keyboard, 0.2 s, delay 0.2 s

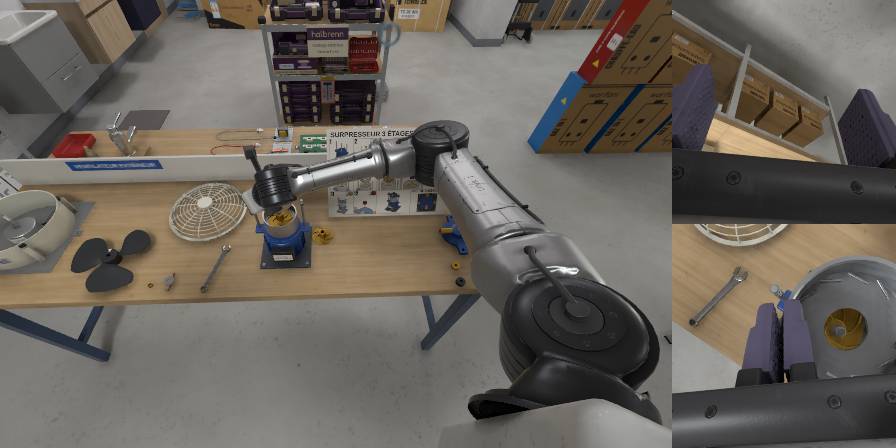R -199 542 499, -45 74 50, 74 0 67, 5. L -462 216 -50, 0 100 3, 88 -1 48, 94. Base. Head -62 52. Camera 805, 0 79 61, 100 0 0

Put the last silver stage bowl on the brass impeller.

R> f16 s1 x5
